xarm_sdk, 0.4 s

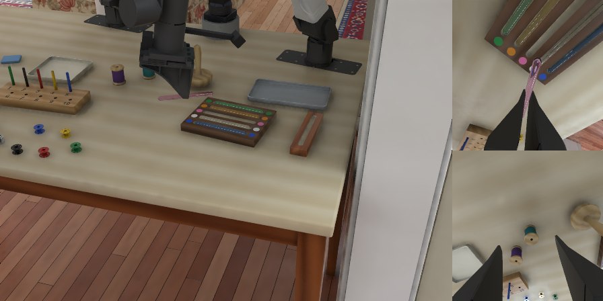R 261 -34 896, 8 5 -100, -4 100 5, 75. L 440 159 848, 10 -14 -98, 84 54 1, 8. Camera 1263 689 1366, -73 -39 -56, -46 89 -2
right.set_servo_cartesian([261.5, -34.0, 896.5, 177.1, 4.8, -178.2])
right.set_gripper_position(850)
left.set_servo_cartesian([440.0, 158.6, 847.9, 179.6, 10.0, 122.8])
left.set_gripper_position(86)

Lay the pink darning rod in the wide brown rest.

right.set_servo_cartesian([261.2, -33.9, 896.4, 177.1, 4.8, -178.1])
left.set_servo_cartesian([416.9, 223.3, 837.8, 180.1, 10.9, 100.4])
left.set_gripper_position(0)
